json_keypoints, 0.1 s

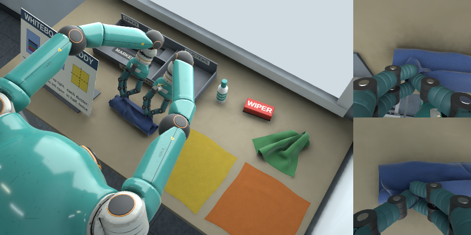R 491 39 59, -61 16 -78, 9 99 13, 0, tips 0 -4 146, 12 6 146, -12 7 147. L 501 168 59, -61 11 -78, -6 -99 -9, 0, tips 0 7 146, 12 -3 146, -12 -4 146. Base. Camera -84 -482 1264, 43 30 -85, 61 -79 3
{"right": {"points": [564.2, 20.5, 152.6, 490.4, 29.4, 57.9, 492.2, 49.1, 60.4], "thumb": [0.0, -3.8, 145.9], "index": [11.5, 5.6, 146.5], "middle": [-11.5, 7.3, 147.2]}, "left": {"points": [574.8, 154.7, 152.6, 500.6, 158.1, 57.8, 501.9, 178.0, 59.7], "thumb": [0.0, 6.8, 145.7], "index": [11.5, -2.7, 146.1], "middle": [-11.5, -3.6, 146.4]}, "base": [0.0, 0.0, 0.000]}

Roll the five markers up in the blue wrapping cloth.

{"right": {"points": [567.2, 22.0, 149.9, 492.0, 29.6, 56.1, 493.9, 49.6, 58.4], "thumb": [0.0, 23.0, 128.3], "index": [11.5, -14.8, 136.0], "middle": [-11.5, -15.4, 135.4]}, "left": {"points": [581.3, 157.1, 146.1, 504.1, 158.5, 53.7, 505.2, 178.4, 55.2], "thumb": [0.0, -20.0, 129.3], "index": [11.5, 16.1, 135.5], "middle": [-11.5, 16.8, 135.0]}, "base": [0.0, 0.1, 0.000]}
